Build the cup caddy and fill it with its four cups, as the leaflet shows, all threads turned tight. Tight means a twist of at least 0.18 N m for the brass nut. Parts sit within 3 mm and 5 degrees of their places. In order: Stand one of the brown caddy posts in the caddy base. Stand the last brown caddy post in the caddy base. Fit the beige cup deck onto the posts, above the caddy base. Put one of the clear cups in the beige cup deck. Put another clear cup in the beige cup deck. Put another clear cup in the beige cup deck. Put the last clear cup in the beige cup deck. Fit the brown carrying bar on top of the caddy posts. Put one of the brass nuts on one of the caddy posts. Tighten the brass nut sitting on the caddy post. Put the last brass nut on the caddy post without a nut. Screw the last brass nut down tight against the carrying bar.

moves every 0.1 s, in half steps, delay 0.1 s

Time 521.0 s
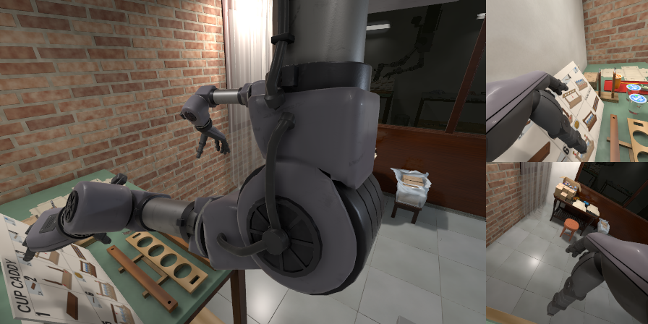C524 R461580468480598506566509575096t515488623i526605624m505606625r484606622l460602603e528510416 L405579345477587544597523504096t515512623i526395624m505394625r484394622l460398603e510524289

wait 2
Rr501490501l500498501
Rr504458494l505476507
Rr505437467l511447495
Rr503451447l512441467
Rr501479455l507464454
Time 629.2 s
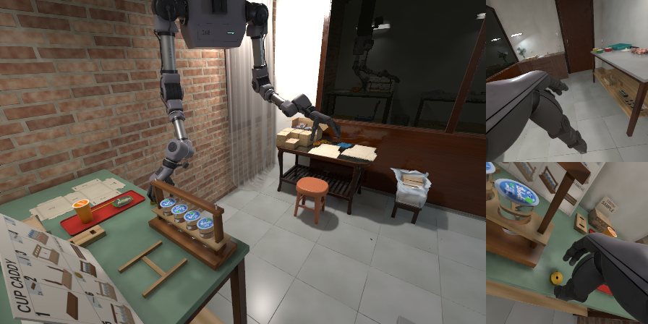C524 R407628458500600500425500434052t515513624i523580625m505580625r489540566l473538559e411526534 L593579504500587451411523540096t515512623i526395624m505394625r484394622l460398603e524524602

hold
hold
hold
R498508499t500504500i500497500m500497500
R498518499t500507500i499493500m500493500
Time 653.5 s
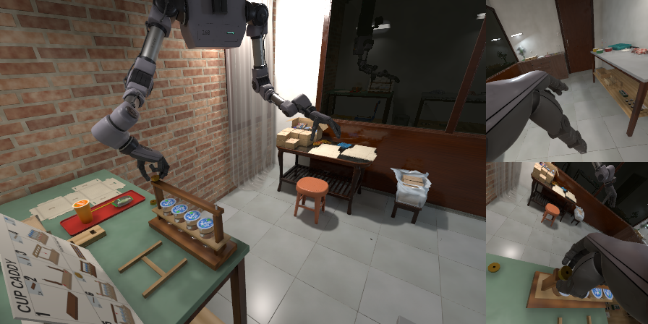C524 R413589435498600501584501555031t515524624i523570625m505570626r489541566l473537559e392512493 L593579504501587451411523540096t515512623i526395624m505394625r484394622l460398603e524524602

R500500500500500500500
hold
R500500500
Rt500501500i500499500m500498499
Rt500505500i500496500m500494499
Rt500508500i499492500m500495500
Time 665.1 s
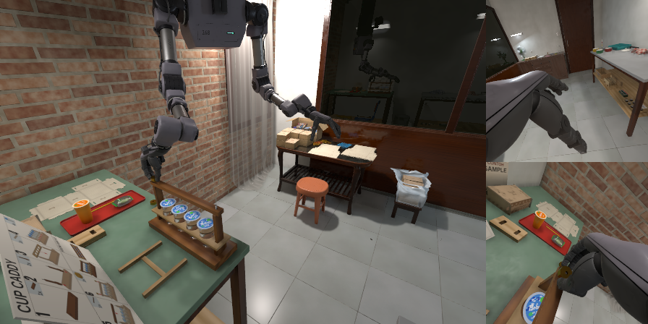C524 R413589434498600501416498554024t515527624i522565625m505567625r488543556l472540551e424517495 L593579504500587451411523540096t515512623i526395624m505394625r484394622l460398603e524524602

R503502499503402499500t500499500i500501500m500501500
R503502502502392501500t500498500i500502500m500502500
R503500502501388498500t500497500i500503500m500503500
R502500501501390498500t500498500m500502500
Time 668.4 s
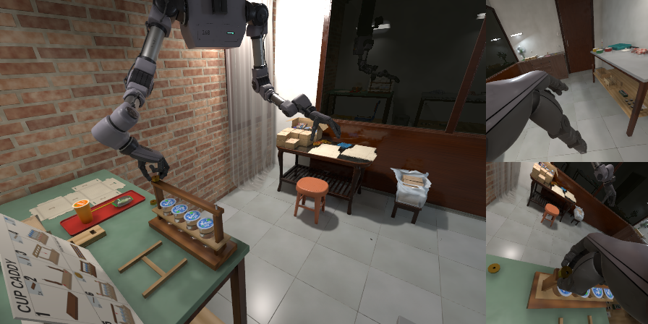C524 R413589435498600501585501553025t515526624i522564626m505569625r489540566l473538559e392512493 L593579504500587451411523540096t515512623i526395624m505394625r484394622l460398603e524524602

Rt501515496m500492498r500500497
R500500500500504500500m500494498r500500497l500500497
R500500500499526502500i500494498m500493498r500500497
R500500500499552502500t502514497i499493498r500500497l500500498
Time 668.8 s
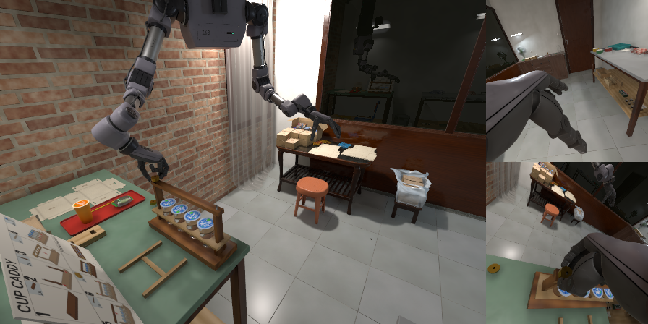C524 R413589435498600501585501552022t515528624i522563625m505566625r489540563l473538557e392512493 L593579504500587451411523540096t515512623i526395624m505394625r484394622l460398603e524524602

R501500503499580502500t502515496m500492497r500500497l500500498
R502500501497594501500t502517495i499492498m500491497r500501497l500500498
R503502502497604501500t502519494i499491497m500490496r500501497l500501498
R503502502496604499500l500501498
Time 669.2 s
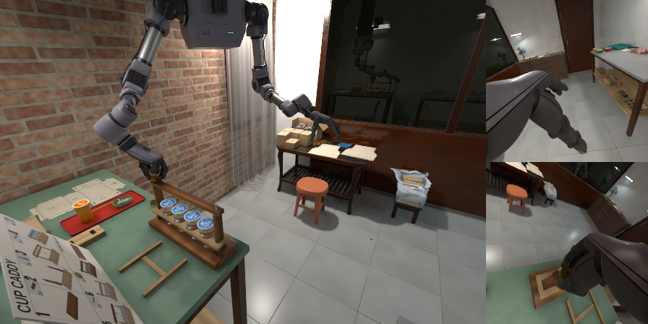C524 R413589435497600501600503505021t515528624i522563625m505566625r489541559l473538554e380513505 L593579504500587451411523540096t515512623i526395624m505394625r484394622l460398603e524524602

R502502501496606499500r500501498l500501498
R502502501496608499500
R503500499497608501500
R504502498496604502500t503519494r500501499l500501499
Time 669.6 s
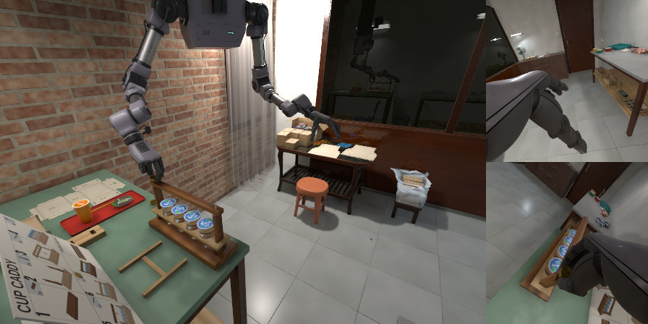C524 R413590435498600502576503435021t514528624i522562625m505566625r488542556l473539552e375515522 L592579504500587451411523540096t515512623i526395624m505394625r484394622l460398603e524524602

R504502498496606502500
R503502499496604502500
R501502498496606502500
R502500497495608504500
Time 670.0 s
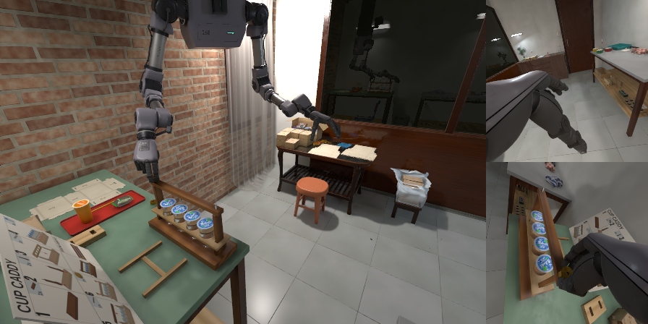C524 R414590435499600502514503401021t515528624i522563625m505566625r488543556l472540551e389522534 L593579504500587451411523540096t515512623i526395624m505394625r484394622l460398603e524524602

R502500497495606504500
R499502497498606503500
R498500496498606503500
R499500497498608503500
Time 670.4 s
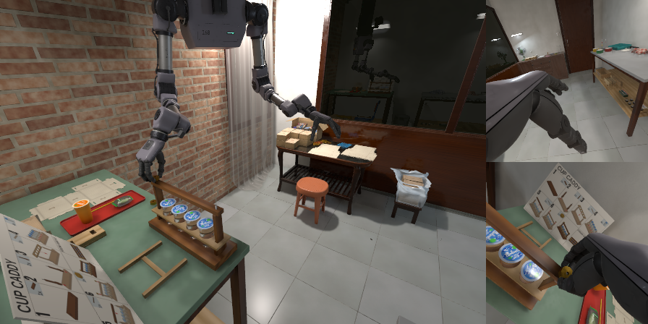C524 R414590434499600501443500418021t515528624i522563625m505566625r488543556l472540551e406526531 L593579504500587451411523540096t515512623i526395624m505394625r484394622l460398603e524524602

R498500499498606503500
R498500499498604503500
R497500501501588503500
R497500501501570503500
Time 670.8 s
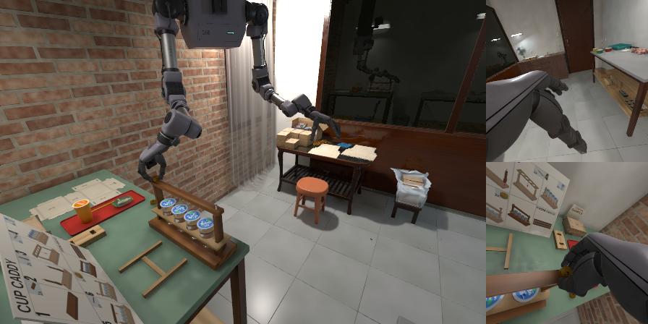C524 R413590434499600500402499479021t515529624i522563625m505566625r488543556l472540551e419525516 L593579504500587451411523540096t515512623i526395624m505394625r484394622l460398603e524524602

R497500501501542503500
R499500502502516501500
hold
hold
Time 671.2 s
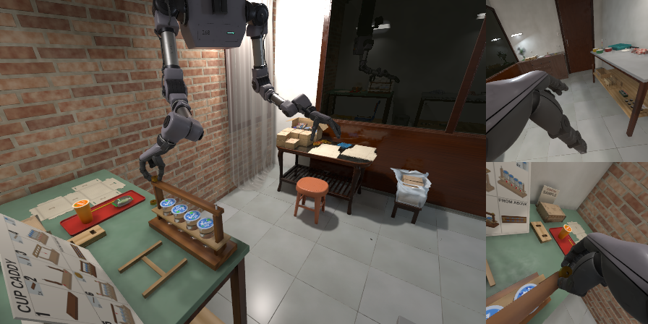C524 R413590434498600501401498512021t515529624i522563625m505566625r488543556l472540551e422522508 L593579504500587451411523540096t515512623i526395624m505394625r484394622l460398603e524524602

R500500500500494500500t501514496i500493498m500492497
R500498500500484500500t500505499i500498499m500497499
R502500501500464500500t500499500i500501500m500501500
R503500499500442500500
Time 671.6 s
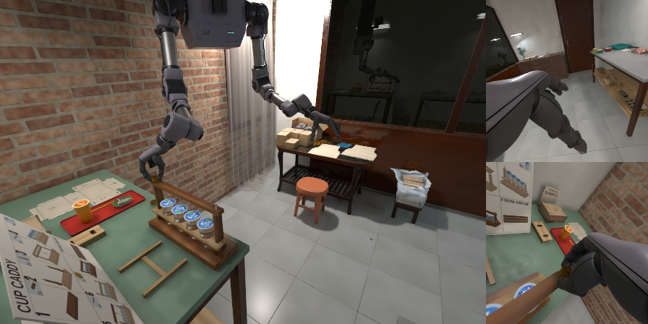C524 R413590434498600501400498508022t515528624i522564625m505566625r488543556l472540551e422523509 L593579504500587451411523540096t515512623i526395624m505394625r484394622l460398603e524524602

R502500501503418499500t500499500m500501500
R502500504503402499500i500501500m500501500
R502500504501396498500t500497500i500503500m500503500
R502500504501392498500
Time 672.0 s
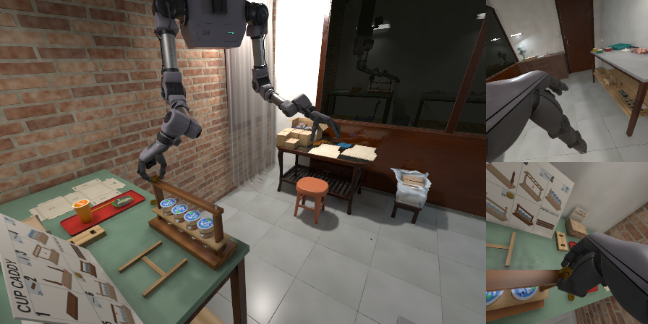C524 R414590434498600502410499457025t515526624i522565625m505568625r488543556l472540551e416526521 L593579504500587451411523540096t515512623i526395624m505394625r484394622l460398603e524524602

R501500503501390498500
R501500503501390498500i500503500m500500499r500498504l500499503
R501500503501392496500m500499500r500498506l500499504
R499498502501394496500r500498506l501498505
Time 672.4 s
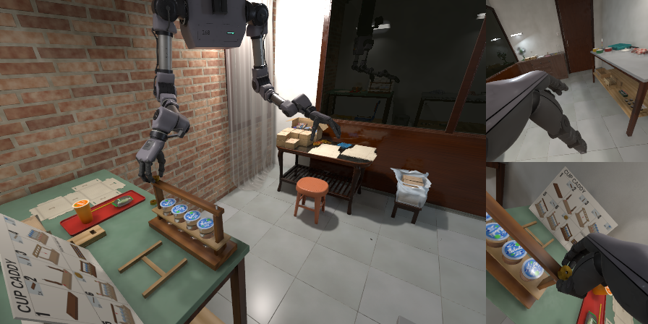C524 R414590435497600502466501406030t515524624i522568625m505571625r488542556l472539552e401525534 L593579504500587451411523540096t515512623i526395624m505394625r484394622l460398603e524524602

R499498502502394497500r500499505l500499505
R499498502502394497500r500499504
R500498500502390497500r500500503l500500503
R497498501502392497500m500501500r500500502
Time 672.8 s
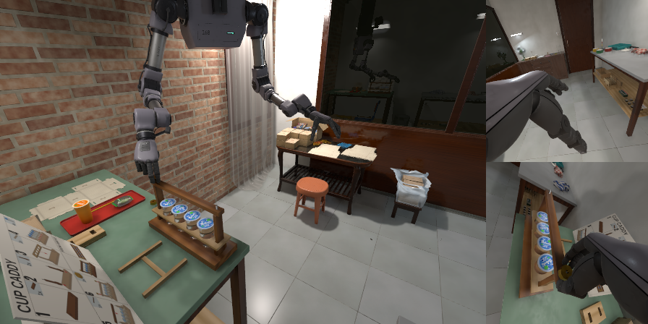C524 R414590435497600502540503408031t515524624i523570625m505570625r489540564l473538558e383520531 L593579504500587451411523540096t515512623i526395624m505394625r484394622l460398603e524524602

R498496499502394497500
R498496499505396496500
R500496500505408496500
R500496500503424495500
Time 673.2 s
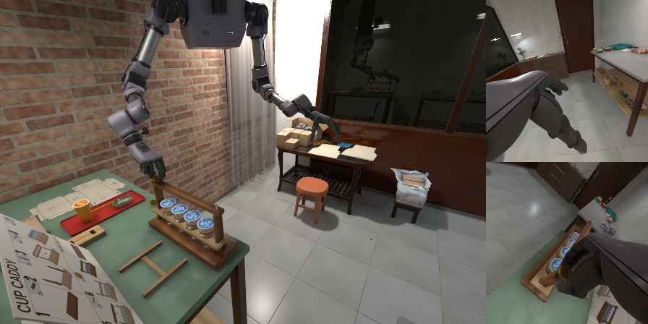C524 R413590435496600501591504459031t515524624i523570625m505571625r489540566l473538560e375513516 L592579504500587451411523540096t515512623i526395624m505394625r484394622l460398603e524524602

R500498500502458497500
hold
hold
hold
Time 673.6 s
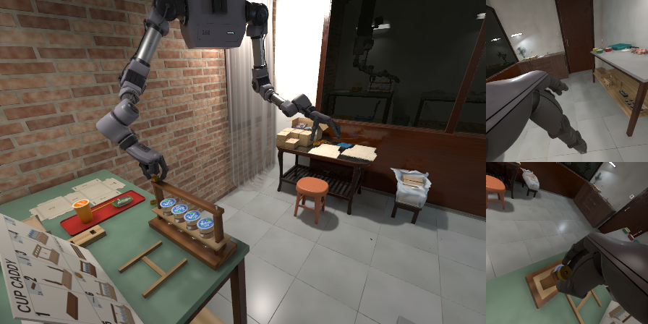C524 R413589435498600501600502494031t515524624i523570625m505571625r489540566l473538560e378512508 L593579504500587451411523540096t515512623i526395624m505394625r484394622l460398603e524524602

R500500500500500500500t500501500i500499500m500498500
Rt500504500i500496500m500495500
Rt500508500i499492500m500492500
Rt500510500i499490500m500490500
Rt500504499i500499500m500498499
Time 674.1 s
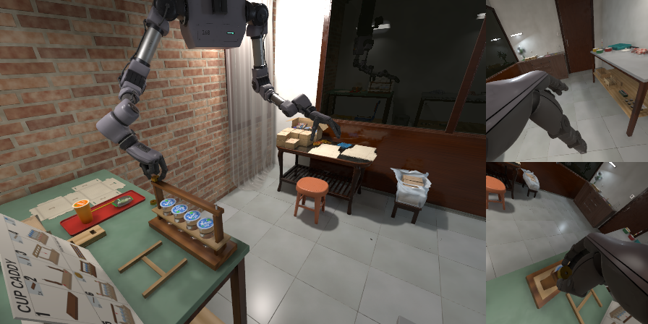C524 R413589435498600501600502494024t515527625i522565625m505566626r489540566l473538560e378512508 L593579504500587451411523540096t515512623i526395624m505394625r484394622l460398603e524524602

Rt501516495i500496498m500493496r500500498l500500498
Rt503528489i499491495m500488493r500500497
Rt503528488i499488495m500486493r500500497l500500497
R501500498500504500500t503529489i499485495m500483493r500500497
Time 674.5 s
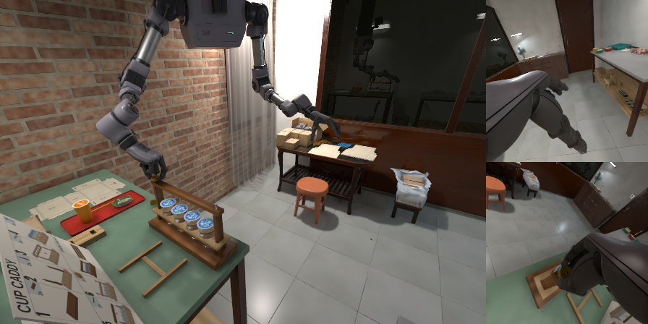C524 R413590435498600501600502494021t515529624i522565625m505566625r489540564l473538558e378512508 L593579504500587451411523540096t515512623i526395624m505394625r484394622l460398603e524524602

R501500498500524500500m500482493r500500497l500500498
R502500501499550502500r500500497l500500498
R501500503499576502500i499486496m500483493r500500497l500500498
R502500501497594501500
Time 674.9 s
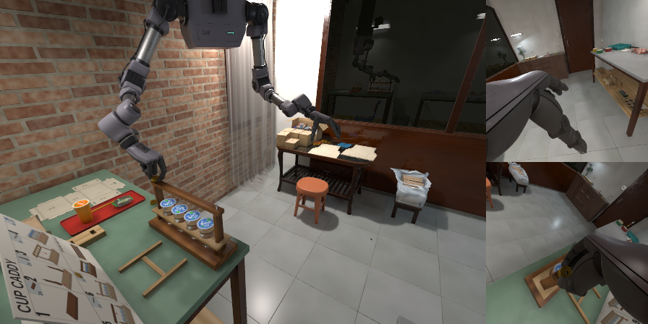C524 R413590435497600501596503471021t515529624i522564625m505566625r489540560l473538555e375513515 L592579504500587451411523540096t515512623i526395624m505394625r484394622l460398603e524524602

R503500499497604501500r500501498l500501498
R503500499496604502500
R504500498496602502500
R504502498496604502500r500501499l500501498
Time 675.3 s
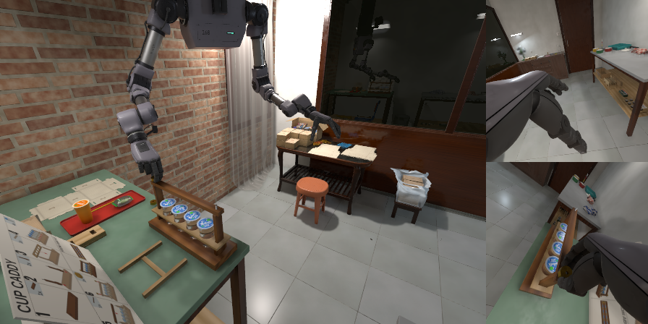C524 R413590435498600502561503421021t515529624i522564625m505566625r488541558l473538553e378517527 L593579504500587451411523540096t515512623i526395624m505394625r484394622l460398603e524524602

R502502497496602502500
R502500497496604502500
R501500498498606503500r500501499l500501499
R499500497498604503500
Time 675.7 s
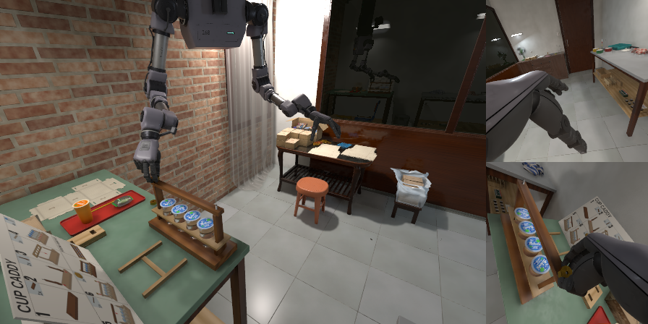C524 R414590435499600501484501401021t515529624i522564625m505566625r488542557l472539551e398524534 L593579504500587451411523540096t515512623i526395624m505394625r484394622l460398603e524524602

R501500496498606503500
R499500497498602503500
R499500497498596503500
R497500498499588504500
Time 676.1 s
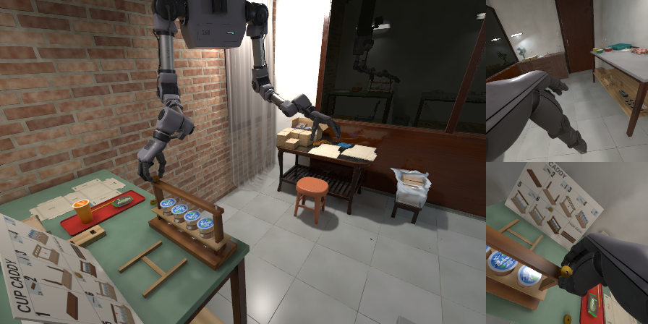C524 R414590434499600501428500431021t514529624i522564625m505566625r488543556l472540550e410526528 L593579504500587451411523540096t515512623i526395624m505394625r484394622l460398603e524524602

R498500499501578503500
R498500499501570503500
R497500501501558503500
R497500501501550503500t506529489
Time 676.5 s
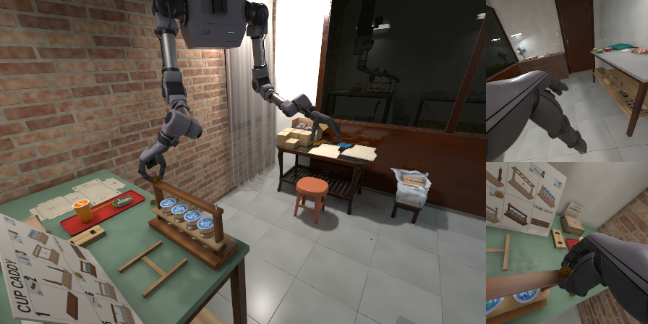C524 R413590434499600500402499480021t514529624i522564625m505566625r488543556l472540550e419525516 L593579504500587451411523540096t515512623i526395624m505394625r484394622l460398603e524524602

R497500501501540503500
R497500501502530501500
R499500502500516500500
R500500500500506500500
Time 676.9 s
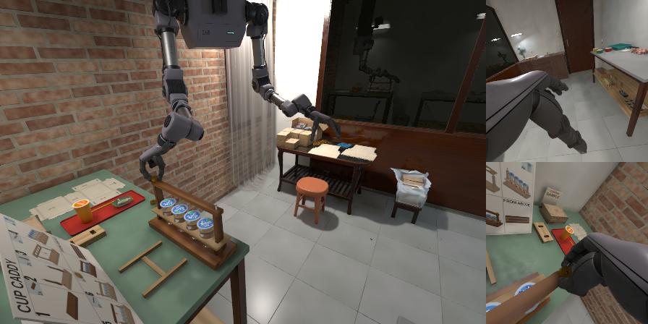C524 R413590434498600501401498510021t514529624i522564625m505566626r488543556l472540550e422522508 L593579504500587451411523540096t515512623i526395624m505394625r484394622l460398603e524524602

R499500502
hold
R497500501500504500500
R497500501499528502500
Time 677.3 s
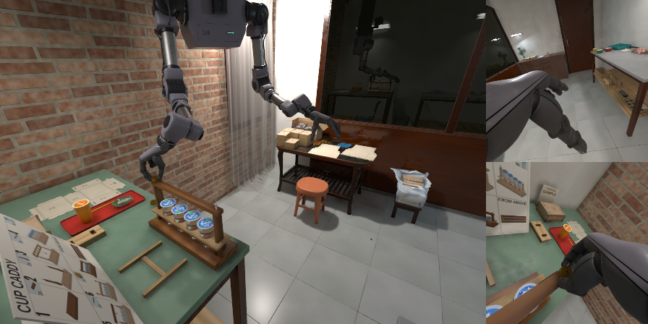C524 R413590434498600501401498512021t514529624i522564625m505566626r488543556l472540550e422522508 L593579504500587451411523540096t515512623i526395624m505394625r484394622l460398603e524524602

R498500499499552502500
R498500499499560502500
R499500502500558500500
R498500503500550500500
